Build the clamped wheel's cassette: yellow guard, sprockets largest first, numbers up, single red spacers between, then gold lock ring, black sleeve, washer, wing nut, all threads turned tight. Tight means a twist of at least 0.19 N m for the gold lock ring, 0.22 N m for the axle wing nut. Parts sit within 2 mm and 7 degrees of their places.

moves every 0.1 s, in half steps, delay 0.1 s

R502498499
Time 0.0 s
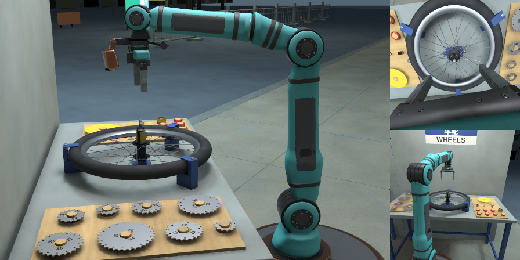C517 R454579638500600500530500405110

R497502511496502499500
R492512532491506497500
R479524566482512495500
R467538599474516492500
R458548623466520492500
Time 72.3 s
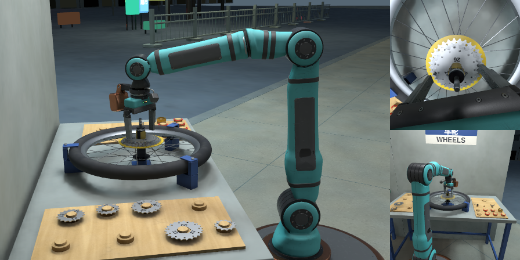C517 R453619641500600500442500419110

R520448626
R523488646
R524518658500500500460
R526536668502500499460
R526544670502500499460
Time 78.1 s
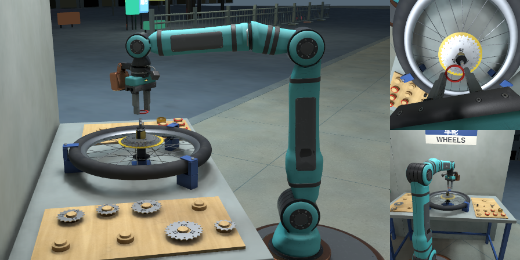C517 R454602643500600501443501418043

hold
R501502491
hold
hold
hold
R500512500
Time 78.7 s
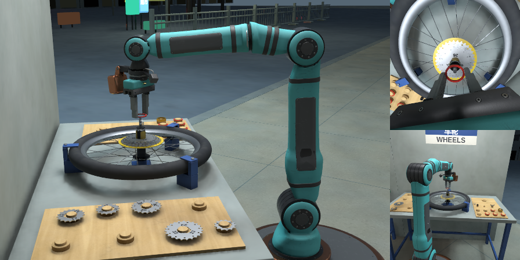C517 R453604638500600500443500418043

R500528500
R502546499
R502556499
R502558499
R502552499
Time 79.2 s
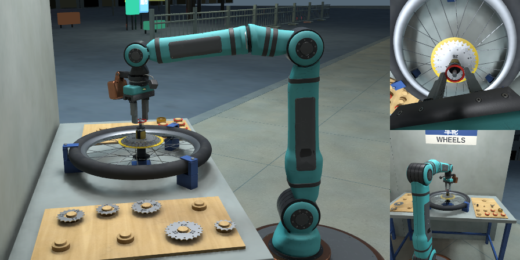C517 R453610638500600500443500418043

R502550499
R502546499
R504542499
R502534499
hold
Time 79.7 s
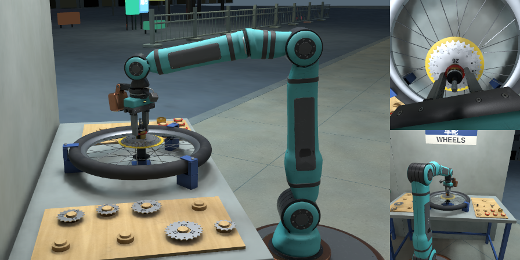C517 R453621638500600500443500418043

hold
R502500499
hold
hold
R502498499500500500513
hold
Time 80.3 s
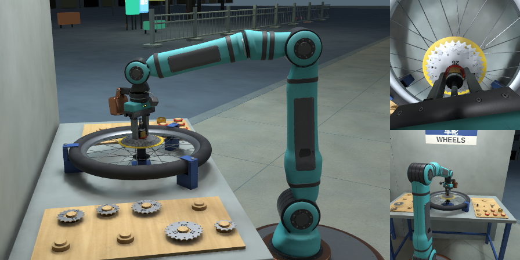C517 R453623638500600500443500418043

hold
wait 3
R502476499
R504452499
R504420494
R508402485
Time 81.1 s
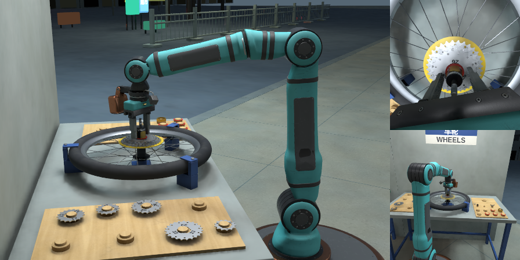C517 R453621638500600500443500418056

R517418455
R529452421500502500500
R541492386500504500500
R548518362
R552532350500506500500
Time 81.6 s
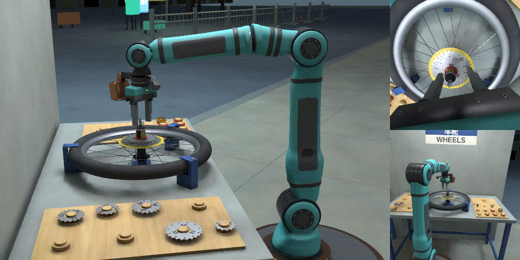C517 R456608628500600500442500419056

R554538343500506500540
R554542343498506501540
R553542342498506501540
R556542343498506501528
R556540343
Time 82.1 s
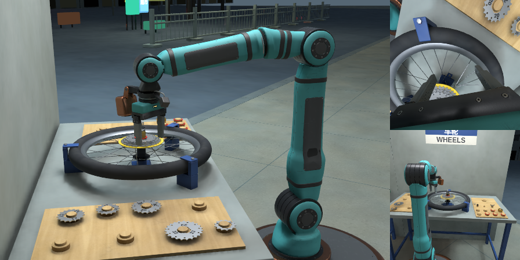C517 R466616598500600501439501421099

R556542343498504501500
R554542343498504501500
R554544343498506501500
R554544343497506499500
R554546343497506499500
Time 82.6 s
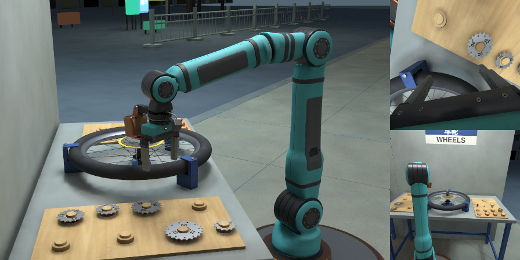C517 R476624567499600501436500423109

R554546343
R554546343498506501500
R554544343
R551544349498506501500
R548540358
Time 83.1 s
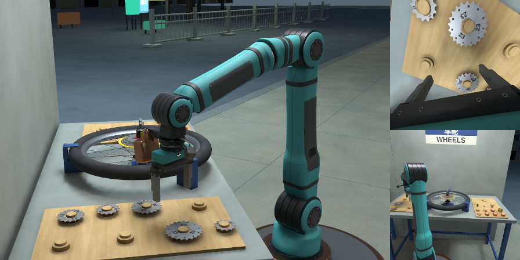C517 R486633536499600501433500426109

R539534386499504498500
R530524417
R516512453
hold
R504500494
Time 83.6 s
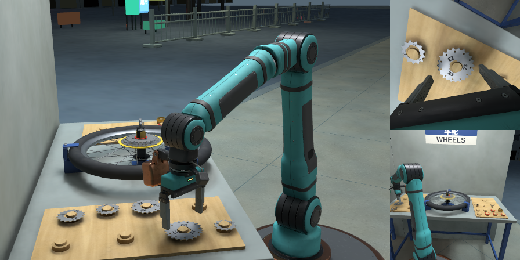C517 R493640514500600501432501427109

hold
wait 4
R499496504
hold
hold
R501498504
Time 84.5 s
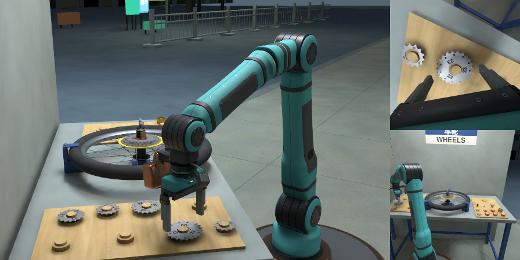C517 R494640514500600500431500427109

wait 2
R501504502
R501514502
R501526502
R501532502
R501528502
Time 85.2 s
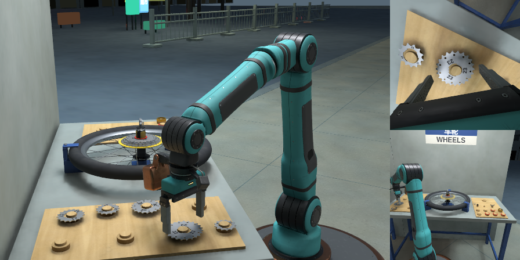C517 R494642514500600501431500427109

R501520502
hold
hold
hold
R501498502498500501477
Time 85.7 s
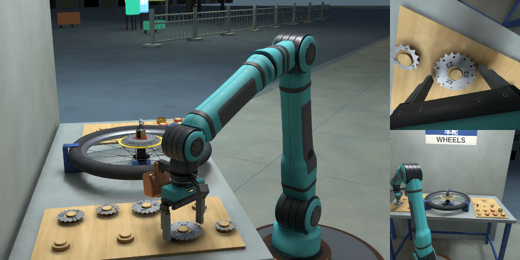C517 R494646514500600500431500427109

hold
hold
hold
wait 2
R502476506
R498456513500502500500
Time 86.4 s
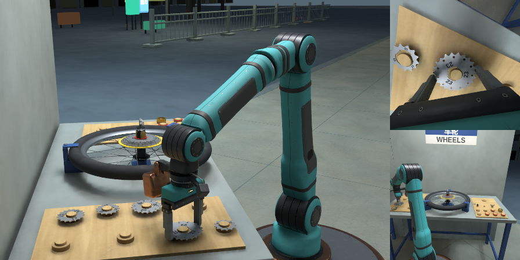C517 R494647514500600500431500427094

R488434542500504500500
R478424575500508500500
R465426610500510500500
R456434636500512500500
R450440651500512500500
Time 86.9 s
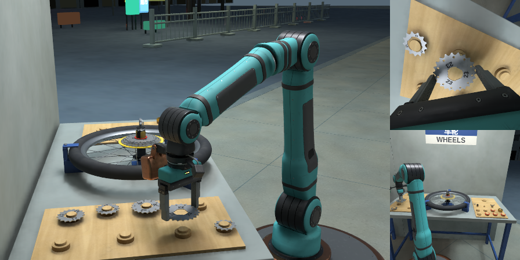C517 R491636523500600500429500430094

R450444657503514501500
R449446660503514501500
R450446662503514501500
R450448662502514499500
R450446662502514499500
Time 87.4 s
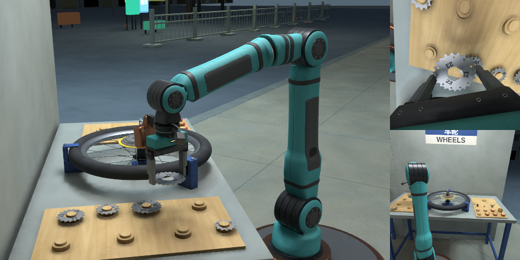C517 R481625553500600499423500436094

R449448660503514501500
R450446662501514502500
R449446660501514502500
R450446662502514499500
R449446660502514499500
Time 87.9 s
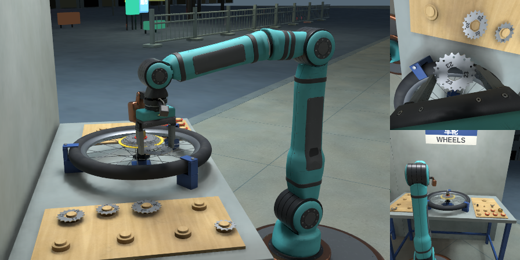C517 R471615584500600499417500444094

R449448660503514501500
R449450660503514501500
R449454660503514501500
R450468657502514499500
R454484648502514499500
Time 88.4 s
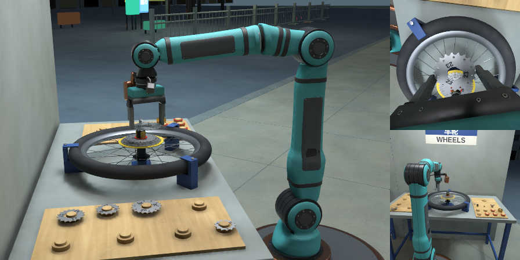C517 R460605615500600499412500452094

R461496620502512499500
R474504586
R485504549
R493502523
hold
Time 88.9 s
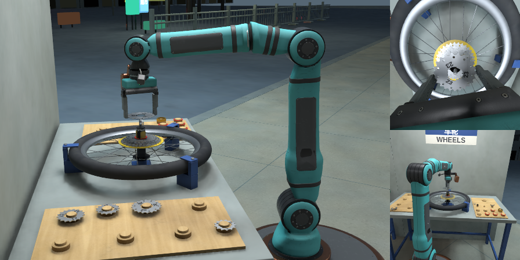C517 R453604638500600500409500459094

hold
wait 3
R504498499
R503498497
hold
hold
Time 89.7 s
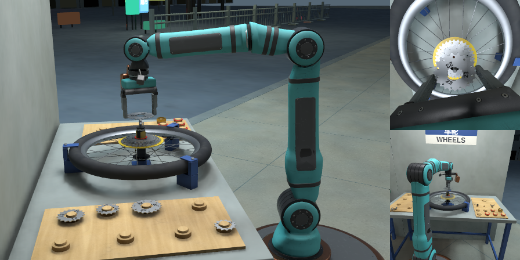C517 R453604639500600500409500459094

hold
R504512499
R504526499
R504544499
R502554499
R502556499
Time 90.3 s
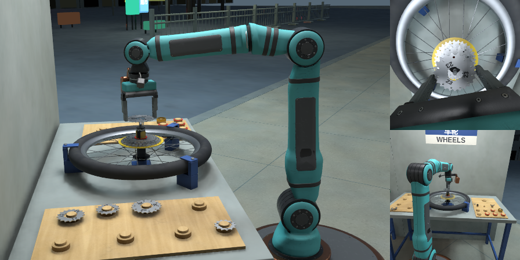C517 R453608638500600500409500459094

R502552499
R504550499
R504546499
R502540499
R502530499
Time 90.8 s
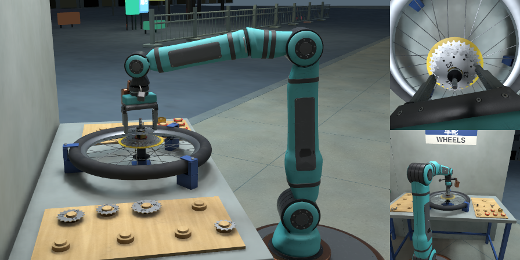C517 R453619638501600500409501459094

R502518499
hold
hold
R502498499
hold
hold
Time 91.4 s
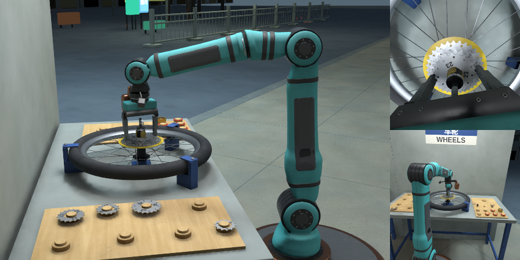C517 R453623638500600500409500459094

R502498499501500502513
hold
hold
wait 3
R506478511
R511460526
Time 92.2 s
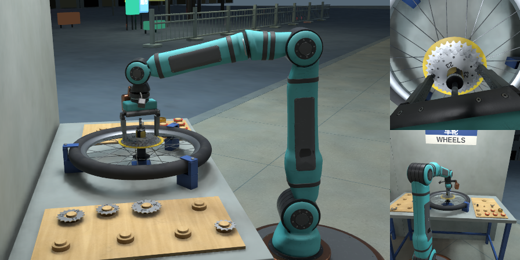C517 R453623638500600500409500459107

R522444560
R533444594
R543464625
R548488646500500500460
R552510658500500500460
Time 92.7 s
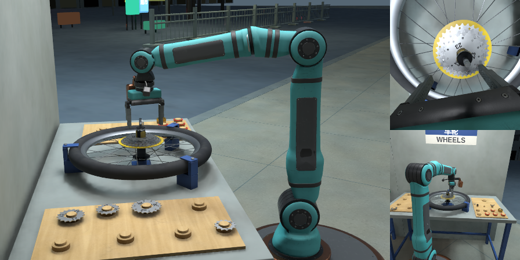C517 R457615651500600500409500459107

R553522663500500500460
R557528667502500499477
R557528667
R557530667502498499500
R557534667
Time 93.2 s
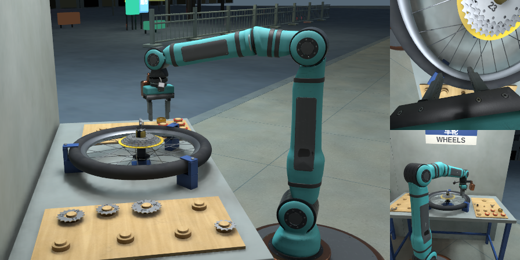C517 R467619683499600499409499459057

R556542665
R555548663
R555556661
R554562659
R553564655
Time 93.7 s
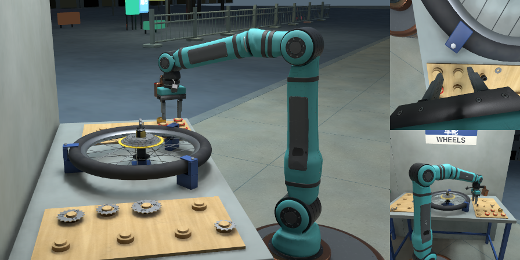C517 R477627715499600499409499458057

R550562646
R540550617
R530536587
R519520551
hold
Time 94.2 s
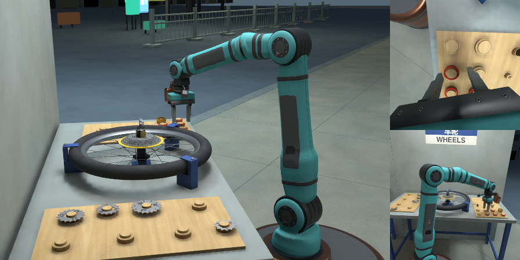C517 R486638742500600499409499458057

hold
hold
hold
R502506499
R502516499
R504526499
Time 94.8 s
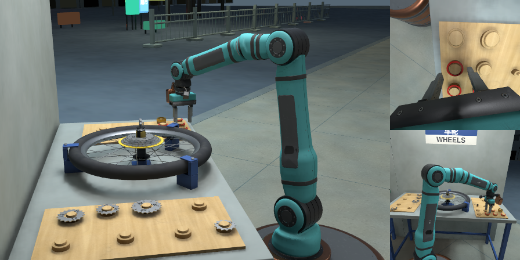C517 R487640745500600500409500458057

R504532499
R502528499
R501522497
hold
hold
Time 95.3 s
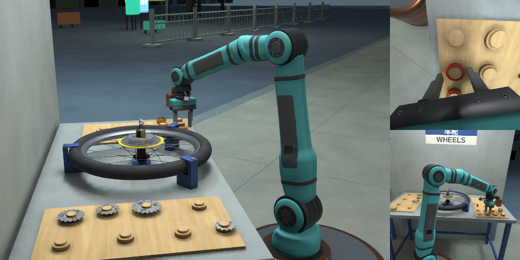C517 R487645745500600500409500458057

hold
R502498499500500500477
hold
hold
hold
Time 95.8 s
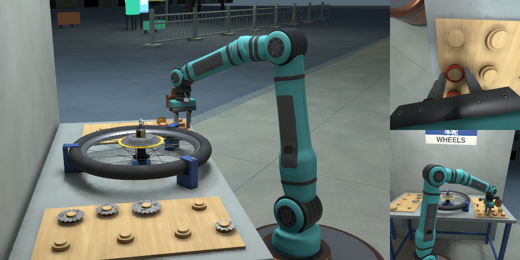C517 R487646745500600500409500458043

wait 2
R501478497
R499456490
R491428465
R483414434
R471408400
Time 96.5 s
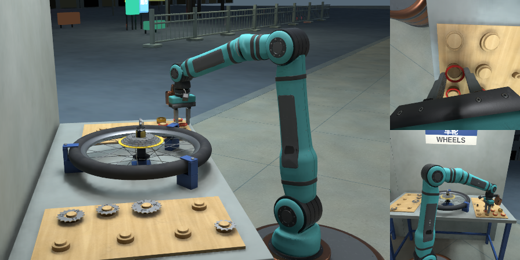C517 R486640742500600500409500458043

R463412375
R458418360
R457422354
R455426350
R455430349
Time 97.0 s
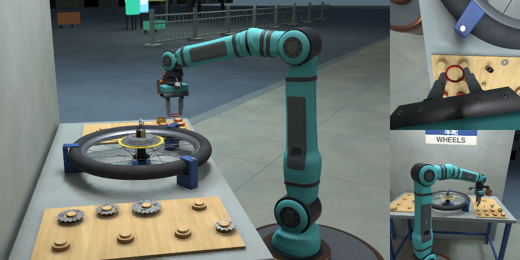C517 R478623717500600501409500458043

R454436347
R453444345
R452448341
R452450341
R453450338
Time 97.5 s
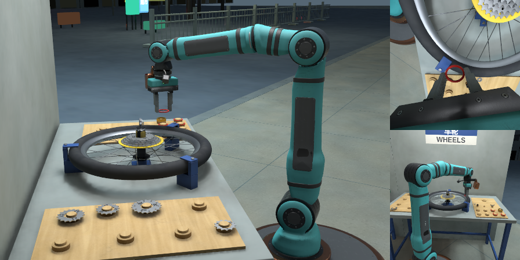C517 R468612687500600501409500458043

R454452340
R452452341
R453456343
R455472350
R460490364
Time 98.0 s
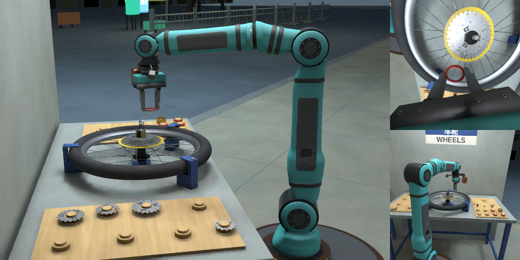C517 R459603656500600501409500458043

R469506392
R477512423
R488510456
hold
hold
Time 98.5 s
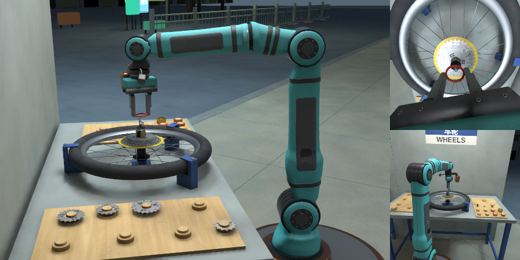C517 R453604639500600500409500458043

hold
hold
R500510500
R500526500
R502544499
R502554499
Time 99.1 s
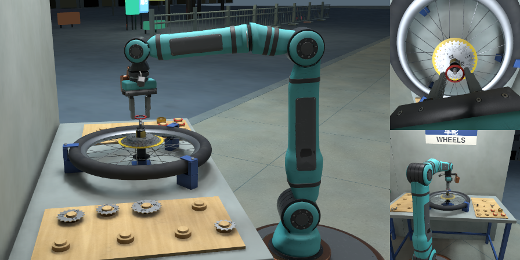C517 R453606638500600500409500458043

R502554499
R502550499
R502548499
R502544499
R504538499
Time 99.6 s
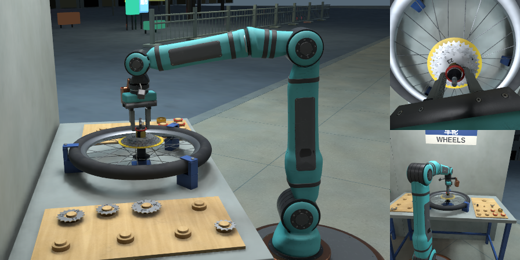C517 R453617638500600500409500458043

R501530497
hold
hold
hold
hold
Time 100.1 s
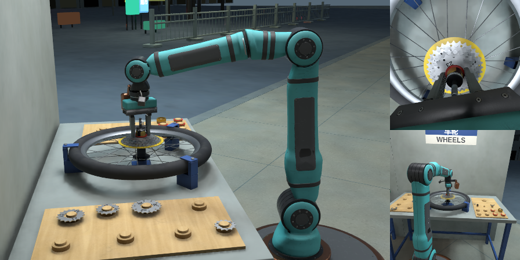C517 R453622638500600500409500458043

R502498499500500500513
hold
hold
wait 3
R504482488500496500500
R507464470500494500500
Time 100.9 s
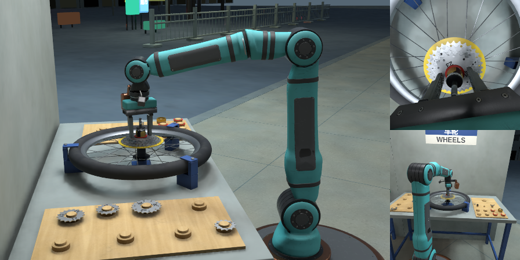C517 R453622638500600500409500458056

R512452435500486500500
R518452400500480500500
R522468369500472500500
R524488347500468500540
R526508336498466501540
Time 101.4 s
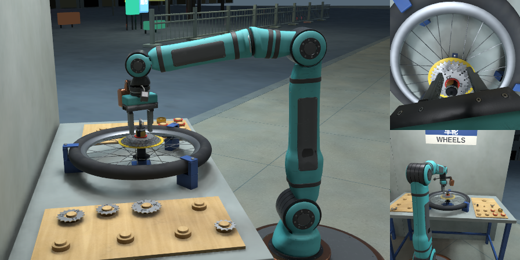C517 R455615622500600500415500447057

R529518331498464501529
R528522329498464501500
R530524328498464501500
R528526329498464501500
R529532331498464501500
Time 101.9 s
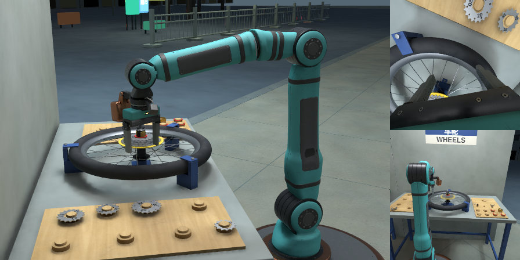C517 R460618589500600501430500428097

R527544338498466501500
R526562348497468499500
R522582362499472498500
R520592380497474499500
R516584406498480501500
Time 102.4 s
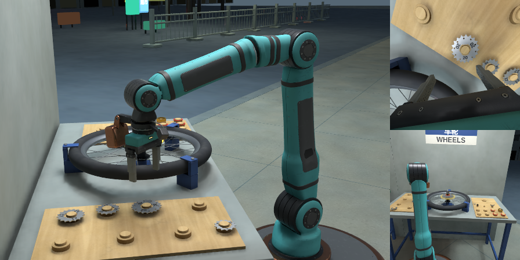C517 R465630558500600501448501415097

R512564435498486501500
R507538464
R505518482
hold
hold
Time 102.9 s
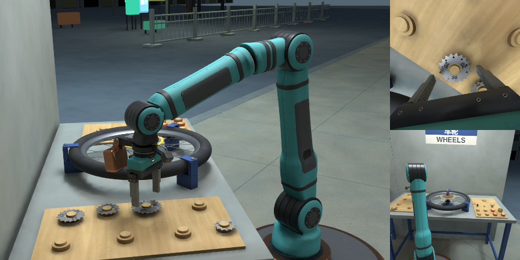C517 R467640547500600500455500411097

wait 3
R501498504
R499498504
hold
R499496504
hold
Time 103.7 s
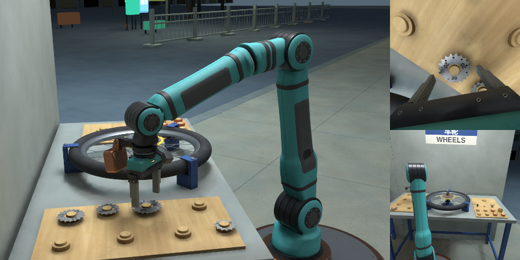C517 R466640547500600500455500411097

hold
hold
R501506502
R501514502500498500500
R501526504
R501530504
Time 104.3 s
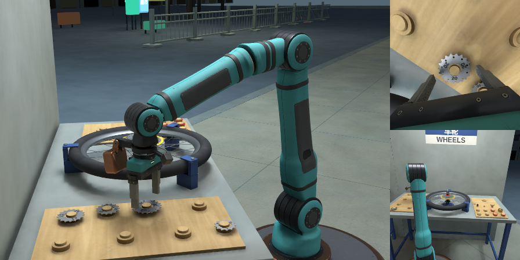C517 R466642548500600500455500411097

R503528503
R503520501
R503510501
hold
hold
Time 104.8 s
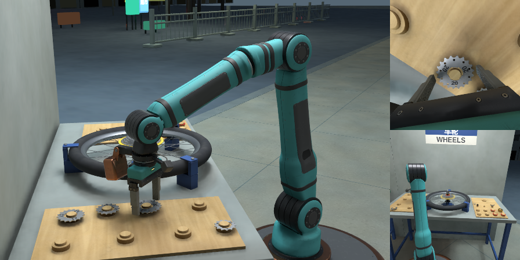C517 R466646548500600500456500410097

R501498502500500500477
hold
hold
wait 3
R500480506
R500458513500496500500
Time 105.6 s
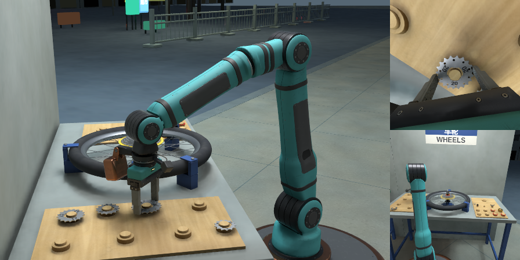C517 R466647548500600500456500410082

R497424535500490500500
R492400559500484500500
R488390586500476500500
R484390606500472500500
R483400621500466500500
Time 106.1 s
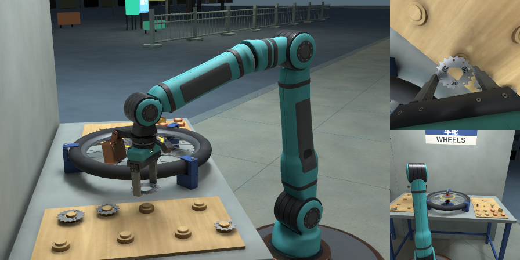C517 R465633555500600500462500407082

R482412632500464500500
R481424641500462500500
R481434647500460500500
R480440652501458502500
R478442652503458501500
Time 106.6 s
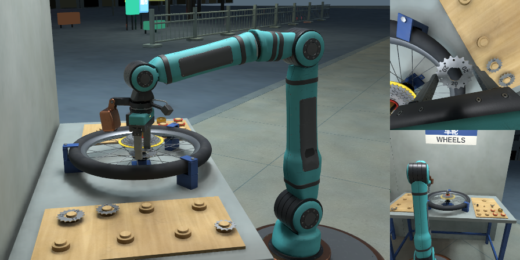C517 R461616581500600499486499401082

R479442654503458501500
R479444654502458499500
R479450654502456499500
R478458652502456499500
R479476648500458500500
